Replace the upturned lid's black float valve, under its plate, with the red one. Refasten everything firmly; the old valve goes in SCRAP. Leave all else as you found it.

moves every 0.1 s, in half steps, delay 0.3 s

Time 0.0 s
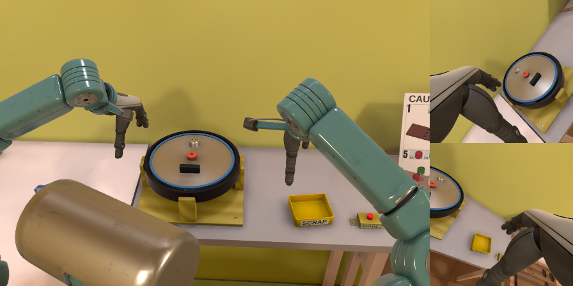C538 R539635406500600500532500595096t515488623i521606624m504606625e575620335 L452642434500600500468500405096t515512623i521394624m504394625e379626400

hold
B501500504
B504500516
B508500531
B511501545
B514501556
B516501564
B516501568
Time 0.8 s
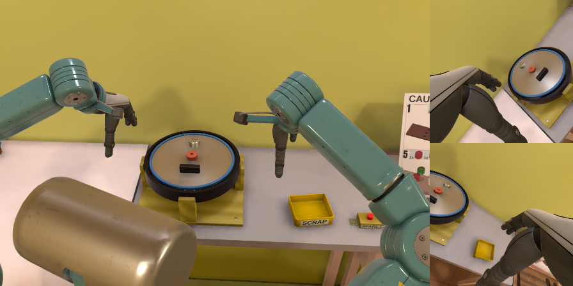C538 R532635414500600500525500597096t515488623i521606624m504606625e573620342 L443641436500600500475500403096t515512623i521394624m504394625e374626398

B516501568
B516501564
B514501557
B511501546
B508501533
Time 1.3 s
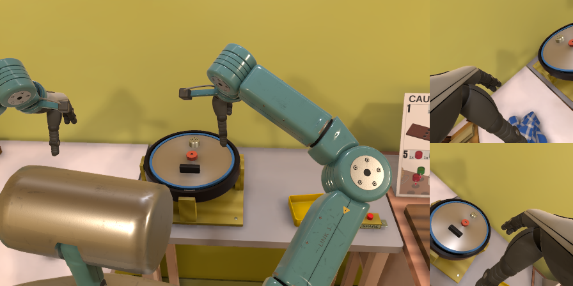C538 R500635438500600500500500600096t515488623i521606624m504606625e559620378 L409642437500600500500500400096t515512623i521394624m504394625e353626384

B504500518
hold
hold
hold
hold
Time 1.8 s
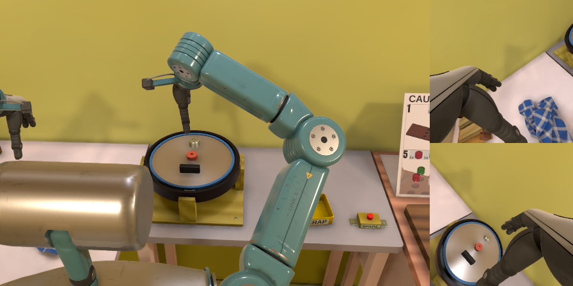C538 R481635448500600500487500599096t515488623i521606624m504606625e545620399 L391642435500600500513500401096t515512623i521394624m504394625e341626372

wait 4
Ri501500500m501500500
Ri502500500
Ri502500500m502500500
hold
hold
hold
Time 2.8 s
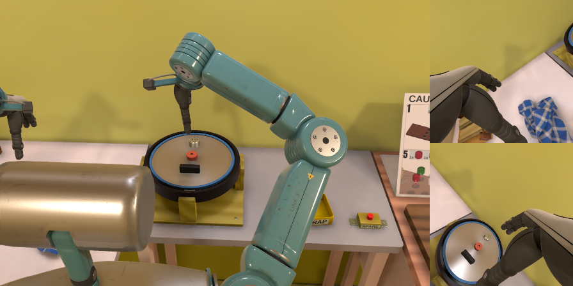C538 R482635448500600500487500599096t515488623i523605624m506606625e545620399 L391642435500600500513500401096t515512623i521394624m504394625e341626372

hold
R500510506500504500500t500502501i501495501m500498500 L508506506500506500500t500498501i500502501m500502500
R500522513500510500500t500507501i500489501m500492500 L519514515500514500500t500493501i500507501m500508500
R500542525500518500500t500512501i500486501m500488500 L531526526500524500500t500489501i500511501m500512500
R500558538500526500500t500513501i500488500m500488500 L540532533500530500500t500488500i500513500m500512500
R500570544500530500500i500489500m500488500 L545536536500534500500t500488500i500511500m500512500
R500574544500532500500t500505499i500489500m500488500 L548536537500536500500t500488500i500511500m500512500
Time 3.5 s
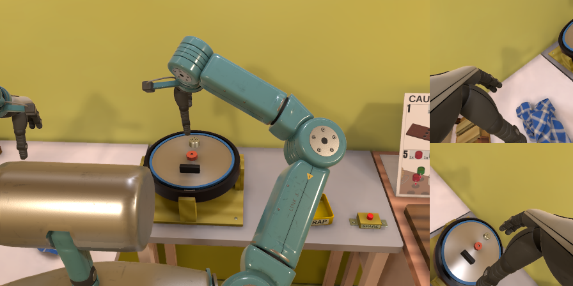C538 R482638450500600500492500600093t515491624i524597626m506601625e545621400 L394644437500600500506500400093t515507624i521400626m504399625e341627373

R500574544500534500500t500503498i500495500m500488500 L547536535502536499500t500486500i500512500m500512500
R500572544502534499500t500508499i500496500m500495500e476518518 L545536536502534499500t500487500i500511500m500512500
R500566540502530499500t500510500i500497500m500495500 L545538536500534500500t500489500i500512500m500512500
R501558535500526500500t500503500 L545536536500534500500t500491500i500507500m500510500
R501550529500522500500t501515499i500489499m500489498 L542532533499530498500t500498500i500506500m500505500
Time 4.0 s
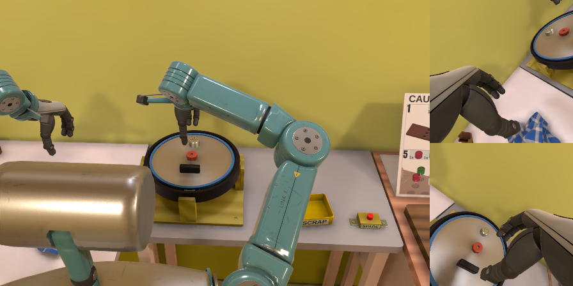C538 R482657461500600499522501598062t515505625i523582626m506582625e541628405 L406653446500600500474500403054t515487624i521419625m504418625e346633381

R500544521502518499500t500503500i500499500m500499500 L534526527499526498500t500498500m500503500
R500542513502512499500t500511499i500496499m500496499 L523518518502518499500t500501500i500501500m500501500e516506512
R499542509t499497500i500504500m500504501 L516510510502510499500t500492499i500506499m500503499
R499532504i500503500 L508504504t500498500i500501500m500501500
R501522502 L501504502500502500500t500494499i500504499m500502499
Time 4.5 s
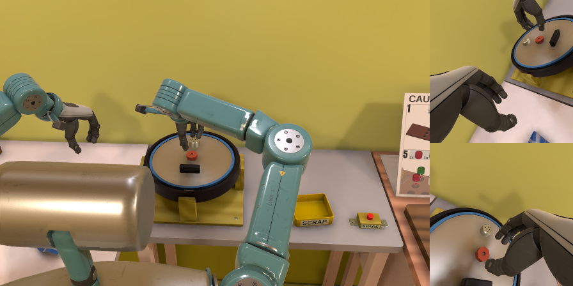C538 R482672469500600500542500591042t516518624i524575625m506575625e535633409 L417662455500600499448499415034t515479624i521430626m504430625e354639388

Lt500501500i500498500m500499500
hold
hold
R500508500498500501500t500505500i500495500m500495500
R500516500498502501500 L500500500
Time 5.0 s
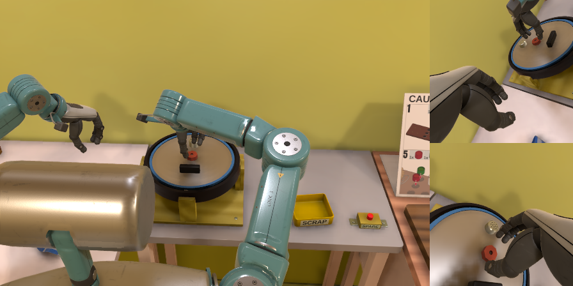C538 R482678470500600500543500590047t515516624i524578625m506578625e534636410 L418663456500600500445500416028t515475624i521432625m504431625e355639389

R500524500t500505500i500495500m500495500
R498526501t500504500i500495500m500495500
R500522500501502502500t500504500i500496500m500495500
R500514500i500495500m500495500
R500506500500500500500t500504500i500496500m500495500
Rt500504500i500496500m500495500
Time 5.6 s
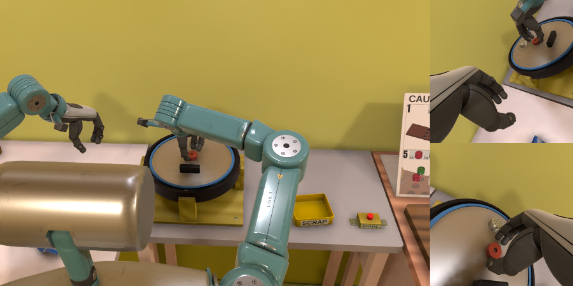C538 R482682470500600499544500590036t515521624i524572625m506572625e534638411 L418663456500600500445500416030t515475624i521431625m504431625e355639389

Rt500504500i500495500m500498500
Rt500500499i501500500
Rt501511497i499495498m500494497
Rt502522493i498490497m500488495
hold
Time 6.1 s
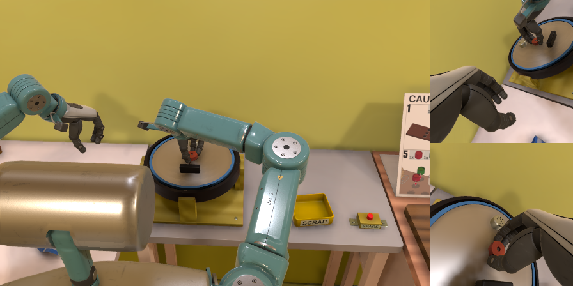C538 R482684470500600500544501590024t515527624i524565625m506566625e535640411 L418663456500600500445500416030t515475624i521431625m504431625e355639389

Rt502520494
R500498500500496500500
R500498500500478500500
R500498500500454500500e539500485
R500498500501432502500
R499498498501418502500
R499500498500410500500
R500500500500408500500t501523492i499489496m499488495
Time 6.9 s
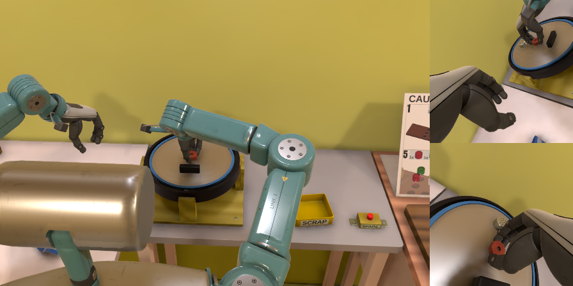C538 R482684470500600499528501596022t516528624i523565625m506565625e539640410 L418663456500600500445500416030t515475624i521431625m504431625e355639389

R500498500500408500500t501525491i498487496m499487495e527518487
R500498500501412502500t502528490i498486496m500485494
R501498502503424501500
R500498500502440499500i498487495m500486494
R500498500502466499500
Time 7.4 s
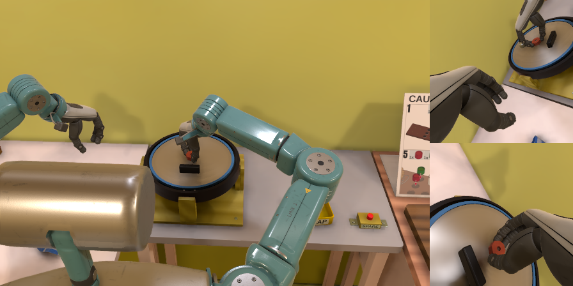C538 R482684470500600499442501582022t516528624i524565625m505565625e551646405 L418663456500600500445500416030t515475624i521431625m504431625e355639389

Rt501526491i498488496m499487495
Rt500520494i499491497m500490496
Rt500519494
hold
hold
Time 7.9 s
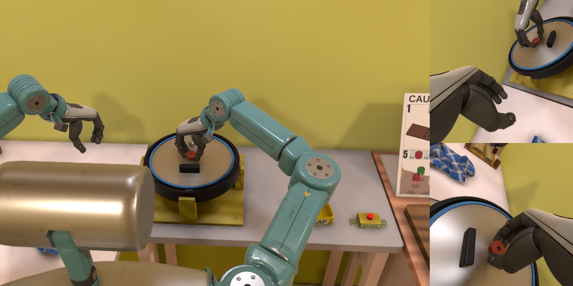C538 R482684470499600500417499556022t516528624i524565625m506565625e550649406 L418663456500600500445500416030t515475624i521431625m504431625e355639389

hold
R501498497
hold
hold
hold
Rt500510498i499495499m500495498
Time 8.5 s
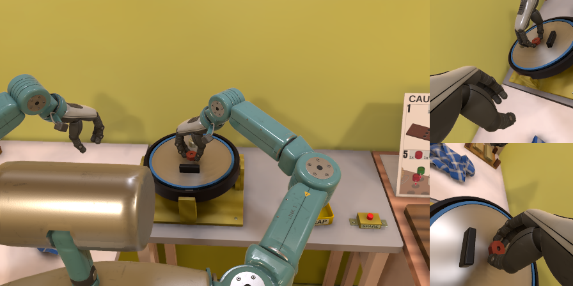C538 R482684470499600500417499556022t516528624i525565625m506565625e550649406 L418663456500600500445500416030t515475624i521431625m504431625e355639389

R500498500t501500500i500499500m500499500
Rt500499500i500501500m500501500
Rt500499500i500502500m500501500
R496498501499496498500t500499500i500502500m500502500
R492498507499494498500t500498500i500502500m500502500
R488500521t499493500i500506500m500507500 L500500500
R487500532t499494500i499506500
R485500532t498496499
R481502527t499502499
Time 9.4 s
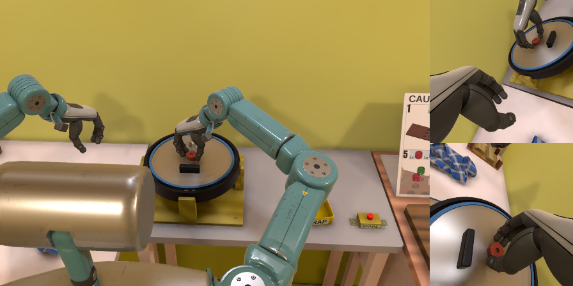C538 R481684471500600500416500554031t516522625i525568625m506569626e548649407 L418663456500600500445500416030t515475624i521431625m504431625e355639389

R476500518
R471500507500500500500t501509500
R469500495t504510500
R470500485t507511500e496490501
R479500475t509507500
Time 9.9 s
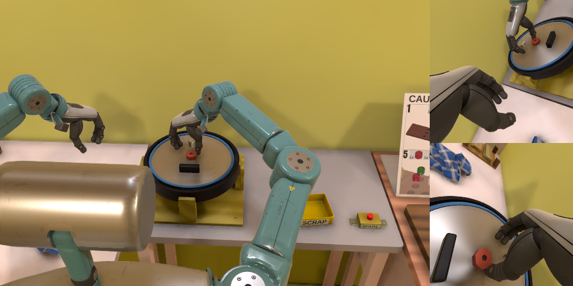C538 R476684478500600499416500554047t509512624i524574625m506574626e539649411 L419663456500600500445500416030t515475624i521431625m504431625e356639389

R490500470t510502501
R505500471t507497501
R517502474t504494501
R524502484t501493501
R529502493t499492501
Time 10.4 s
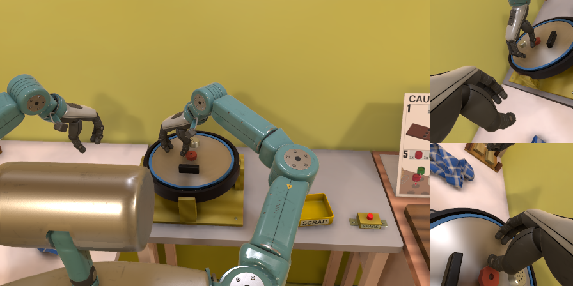C538 R471683473500600500416500554032t517527623i524574625m506574626e540647411 L418663456500600500445500416030t515475624i521431625m504431625e355640389

R528502503t497492501
R528502514t495492501
R520502523t493494500
R512502530t491498500
R498502532t490503500
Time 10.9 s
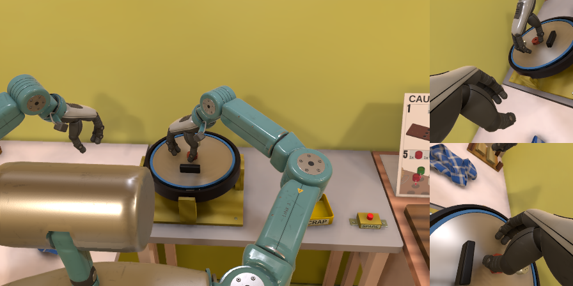C538 R477683470500600499416500554040t523519624i524574625m506574626e546648408 L418663456500600500445500416030t515475624i521431625m504431625e355640389

R485502526t492507500
R476502516t496510499
R471502507t500510499
R472500497t503510499
R472500486t506508500
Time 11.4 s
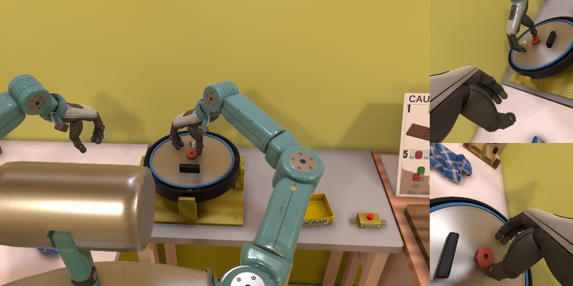C538 R478683477500600499416501554047t511512625i524574625m506574626e542648410 L418663456500600500445500416030t515475624i521431625m504431625e356640389

R480498477t508506500
R488500470t510501501
R505502471t509496501e527494487
R515504474t506493502
R524502484t503491502
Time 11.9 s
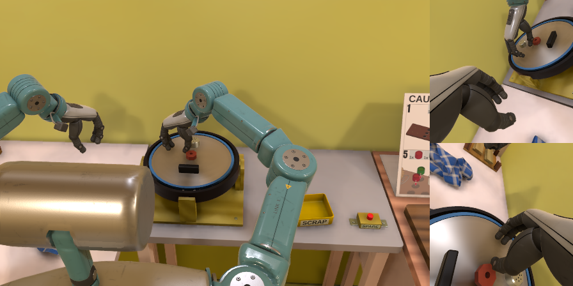C538 R472683475500600500416500554032t511527623i524574625m506574626e539648411 L418663456500600500445500416030t515475624i521431625m504431625e355640389

R529502493t501491501
R531502505t498492501
R528502514t496493500
R520502523t493494500
R512502530t491498500
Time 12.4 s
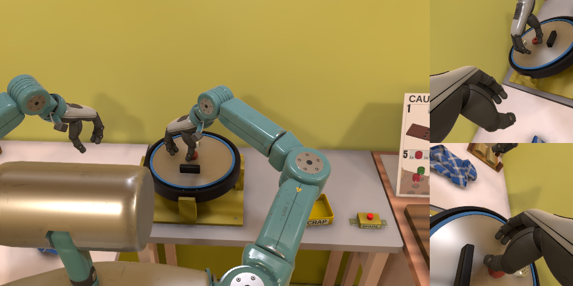C538 R477683470500600500416500554039t523520624i524574625m506574626e546648408 L418663456500600500445500416030t515475624i521431625m504431625e355639389

R497502530t490503500
R485502526t492507500
R476500516t496510499
R471500509t499510499
R470500497t502510499
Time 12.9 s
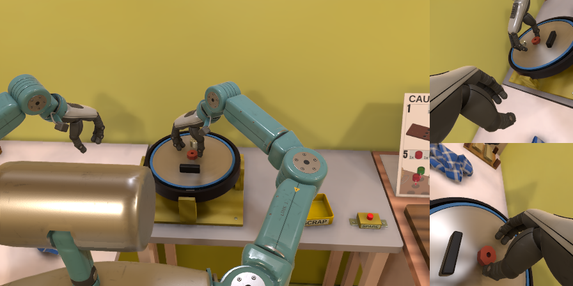C538 R479683476500600499416501554049t514510625i524574625m506574626e543648409 L419663456500600500445500416030t515475624i521431625m504431625e356639389

R473500488t506508500
R481500487t508506500
Rt510501501
Rt508498501
Rt507496501
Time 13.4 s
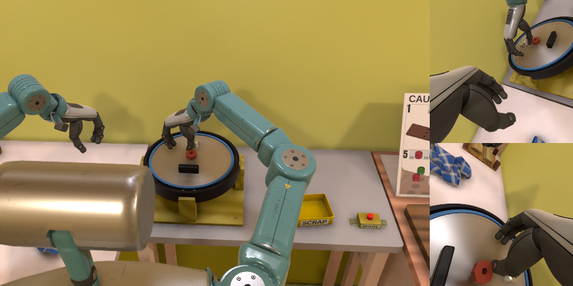C538 R473683477500600500416500554035t508524623i524574625m506574626e538648411 L418663456500600500445500416030t515475624i521431625m504431625e356639389

Rt505494501
Rt504492501
Rt502491501
R501504491t501490501
R501504479t500489501
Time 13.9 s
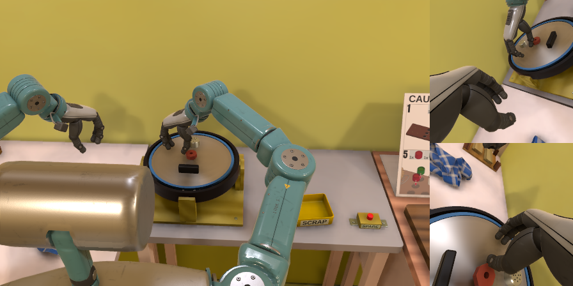C538 R472683476500600500416500554033t517526624i524574625m506574626e538648411 L418663456500600500445500416030t515475624i521431625m504431625e355639389

R508506472t499489501e529494486
R517504474t498490501e533496485
R525502481
R531502492t495492500
R530500503t495495500
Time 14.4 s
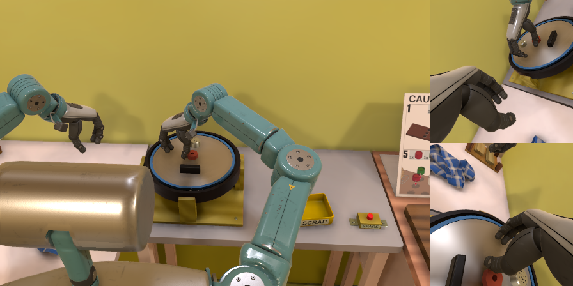C538 R472683472500600500416500554038t520521624i524574625m506574626e541647410 L418663456500600500445500416030t515475624i521431625m504431625e355639389

R528500514t494497500
R519500521t494501500
R511500526t495503500
R498500526t496505500
R487500525t497507499
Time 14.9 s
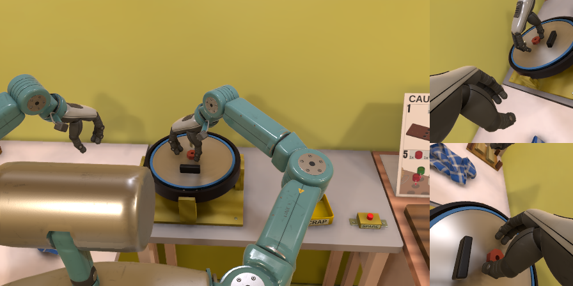C538 R479683472500600499416500554048t517511625i524574625m506574626e546648408 L418663456500600500445500416030t515475624i521431625m504431625e356640389

R478500518t500507499
R473500509t502507499
R472500497t504505500
R475500487t505503500
R482502478t505500501
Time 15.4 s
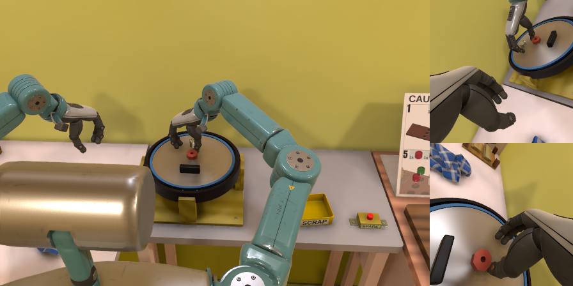C538 R476683478500600499416500554040t510519624i524574625m506574626e539648411 L418663456500600500445500416030t515475624i521431625m504431625e356639389

R491502473t505498501
R504502473t504495501e525494488
R515502474t502494501
R524500482t500493501
R529502491t498493501
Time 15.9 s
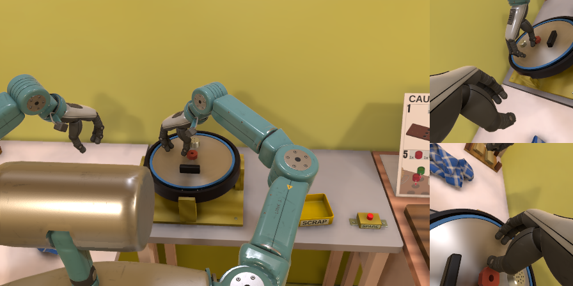C538 R472683473500600500416500554034t516525624i524574625m506574626e540648411 L418663456500600500445500416030t515475624i521431625m504431625e355639389

R530502503t496494500
R529500512t495497500
R525500507t495500499
R523500494t496503499
R516500491t497504499
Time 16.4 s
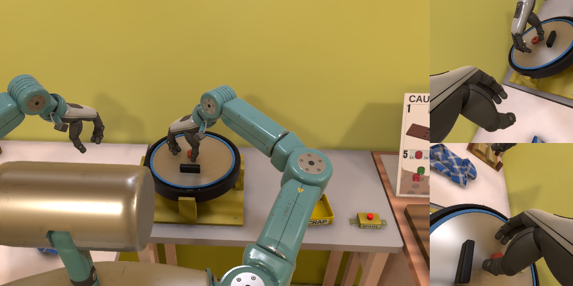C538 R478683471500600500416500554044t519515625i524574625m506574626e546647408 L418663456500600500445500416030t515475624i521431625m504431625e355639389

Rt500503500
hold
hold
R502500499t501501500
hold
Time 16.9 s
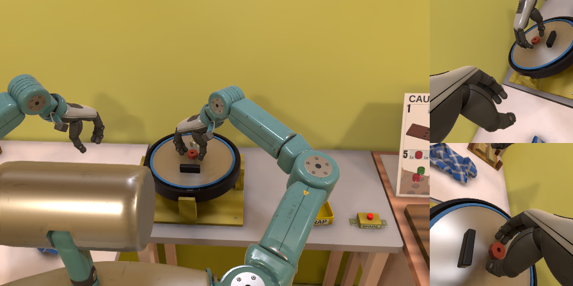C538 R482683470500600500416500554041t514518624i524574625m506574626e549648406 L418663456500600500445500416030t515475624i521431625m504431625e355639389

R500500500500492500500t501504500i500495500m500494499
R500500500500474500500t500505500
R502500499500466500500i500495500m500494500
Rt500504500i500495500m500495500
R501500502503494501500t500504500i500495500m500495500
Rt500504500i500495500m500495500
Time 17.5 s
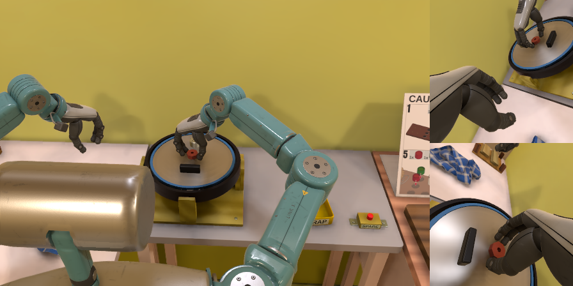C538 R482683470500600500410500544032t515523624i524570625m506569625e547649407 L418663456500600500445500416030t515475624i521431625m504431625e355639389

R502500499500500500500t500499500i500495500m501500500
Rt500504499i499498499m500498499
Rt501510497i499496498m500495497
R500500500500494500500t501512497i499496498m500494497
R500500500497474499500i499495499m500494498
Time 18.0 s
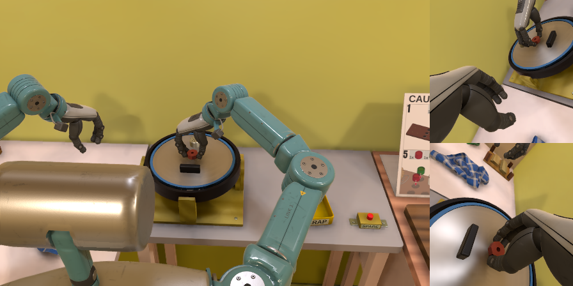C538 R482683470500600501408499538025t515525625i524564626m506566626e547650408 L418663456500600500445500416030t515475624i521431625m504431625e355639389

R500500500497456499500t500510498
R500500500500444500500t500510498i499494499m499493498
R500498500500442500500t500512497i499493498
R500496500500456500500t501514497m500492497
R500494500500474500500i499493498
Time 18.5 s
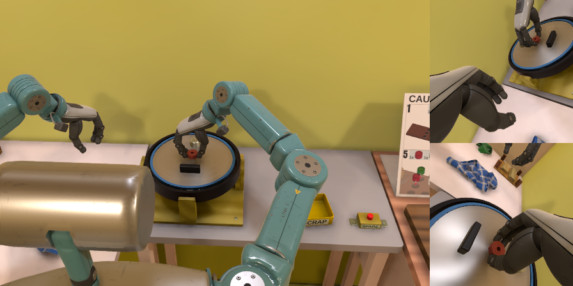C538 R482683470500600499401500516023t516527624i524564625m507565625e540650411 L418663456500600500445500416030t515475624i521431625m504431625e355639389

R500490500t501513497
R500490500t500510498i499495499m500494498
hold
hold
hold
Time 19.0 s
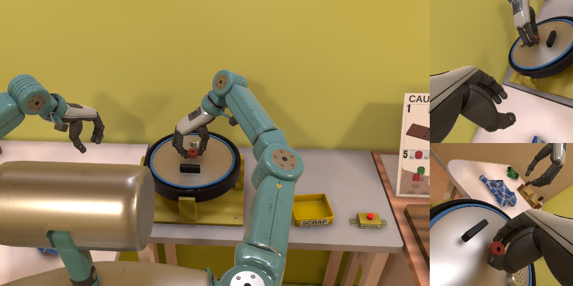C538 R482681470500600499401500488023t516527624i524564625m507565625e532649414 L418663456500600500445500416030t515475624i521431625m504431625e356639389

hold
hold
R501502502
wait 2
R502488499e500488500
R504474501e497478499
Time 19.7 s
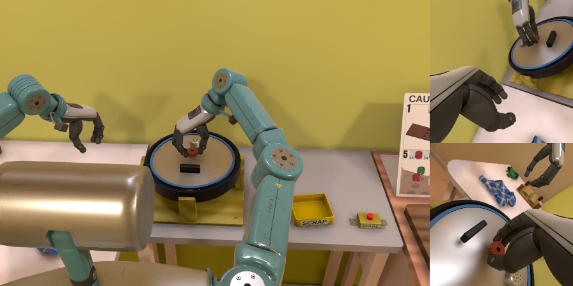C538 R482681470500600499401500488023t516526624i524564626m507565625e531649414 L418663456500600500445500416030t515475624i521431625m504431625e355639389

R514468498
R525472494500506500500
R544482492500518500500
R556492492500528500500 L502500499
R570498490500532500500 L513502500500498500500
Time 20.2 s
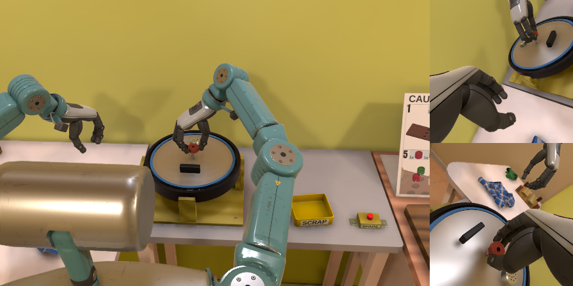C538 R484677470500600499401500488023t515526624i524564626m507565625e532646413 L418663456500600500445500416030t515475624i521431625m504431625e356639389

R580498487500534500500 L527504500500494500500
R586500485500534500500t500511497i500495498m499494498 L552506500502488499500
R587500484500536500500t500513497i500494498m499493498e574502449 L574508501502482499500
R586500487500536500500t500515496e567498447 L591510502502478499500
R584500487500534500500t500513497i499495499 L601510501502476499500
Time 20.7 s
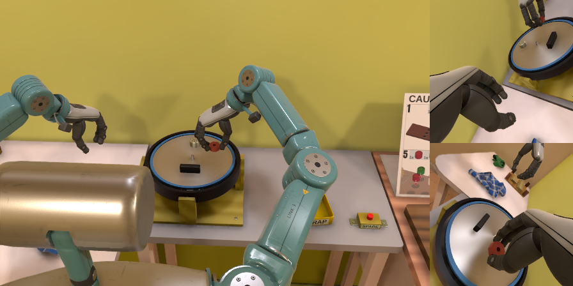C538 R500674468500600500401500513023t515526624i524564626m507565625e550647406 L421663456500600500447500415030t515475624i521431625m504431625e357639390

R574508489500534500500 L603512500502474499500
R562514490500534500500m500493497 L603512500504474499500e592484517
R552528492500534500500i499494498 L603512500504476499500e600480510
R544540492500534500500 L601512501504476499500e607488505
R532558496500534500500 L595512501504478499500e603500500
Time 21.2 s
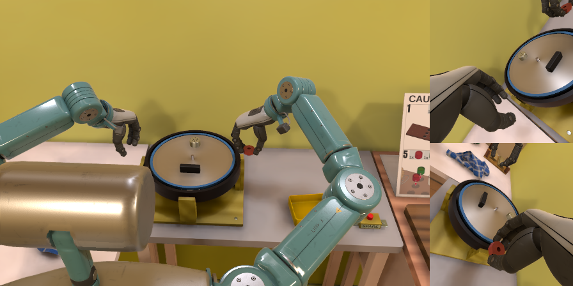C538 R524675464500600500412500548023t515527624i524564625m506565626e569649390 L448666456500600502468502405030t515475624i521431625m504431625e381635397

R520572498500536500500t501514496 L587512501504480499500e601500493
R508580499500536500500 L570508501502482499500
R502582499502534499500t501515496m500492497 L556508499502484499500
R500576500502530499500 L542518501502490499500
R500564500500526500500i499494498 L530528503502494499500
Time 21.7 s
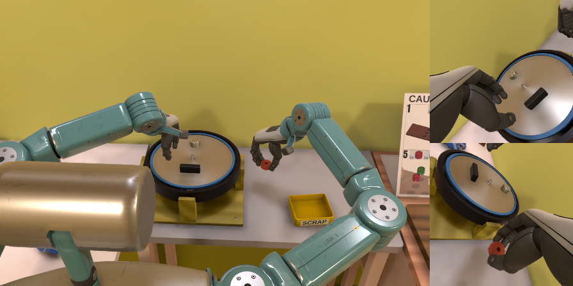C538 R533688462500600500430500571023t515526624i524563625m506565625e576652381 L472669457500600504486504401030t515475624i521431625m504430625e403634397

R500552500500520500500 L515526501
R497542499500512500500 L506518498
R500528500500506500500 L500508500
R500520500
R500510500
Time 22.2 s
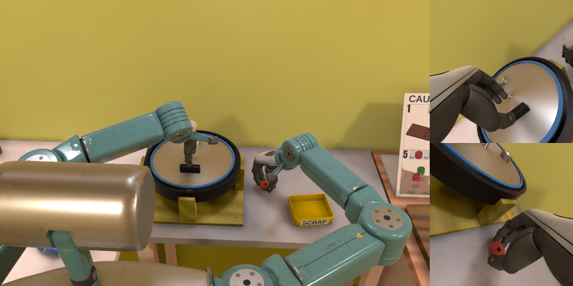C538 R533707462501600500451500587022t515527624i524564625m507565625e578657378 L482674457500600505496505400030t515475624i521431625m504430625e417636394

hold
hold
R500502500500502500500t501507498i499497499m500496498 L500512500
Rt500499500i500499500m500499500 L501524497
Ri500501500m500501500 L502532499
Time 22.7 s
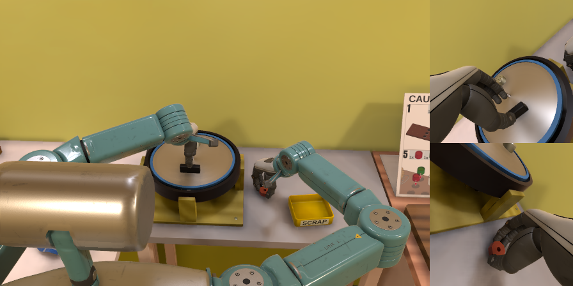C538 R533711462501600500454500589022t515527624i524564625m507565625e578658378 L482675457500600505495505400030t515475624i521431625m504430625e416637395

Rt500499500i500502500m500502500 L500534500
R500500500500498500500t500499500i500503500m500503500 L500528500
R500496500t500498500i500503500m500503500 L500518500
R500484500t500492500i500509500m500509500 L500510500
R500468500500496500500t500490500i500512500m500511500
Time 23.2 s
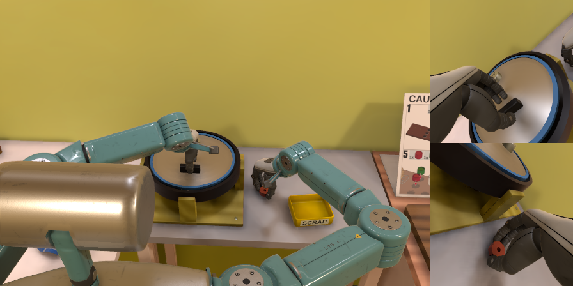C538 R533711462501600500454500589026t515525624i524565625m507567625e578658377 L482682456500600505495505400030t515475624i521431625m504430625e415640396

R500442500500492500500
R501418502500490500500
R500402500500488500500
R495394504500486500500e490470516
R478400516500482500500e476466537
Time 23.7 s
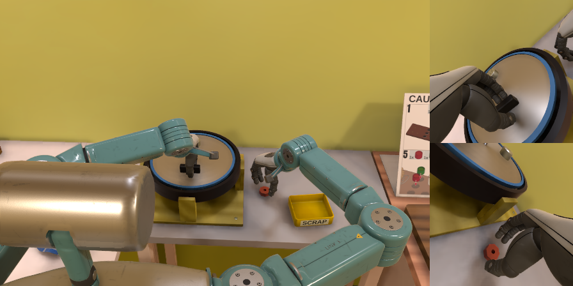C538 R533702462501600500450500587048t515515624i524578625m507579625e578656378 L482684457500600505495505400030t515475624i521431625m504430625e415642396

R458412533500478500500
R436442550500474500500
R420472559500472500500
R410492561500472500500
R407498557500474500500
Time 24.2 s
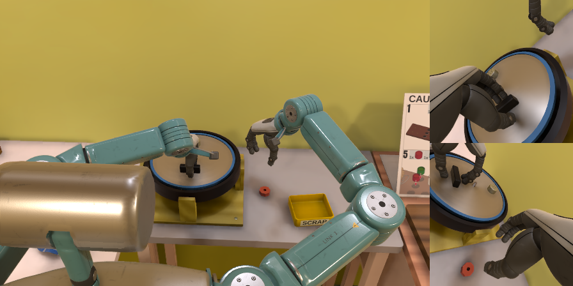C538 R529678466500600501438500579050t515514624i524579625m507579625e573649385 L482684456500600505495505400030t515475624i521431625m504430625e415642396

R402500549500474500500
R399502539500476500500e406488554
R406502528502478499500e416488540
R418500520502480499500e423492529
R435506515500482500500e432498522
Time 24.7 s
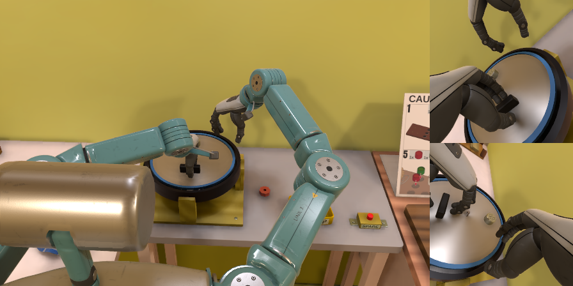C538 R502674482500600499419500558050t515514624i524579625m507579625e545646408 L482684457500600505495505400030t515475624i521431625m504430625e415642396

R451512512500486500500e447502513
R472516505503490501500
R492516501
R501510502500498500500
R501504502
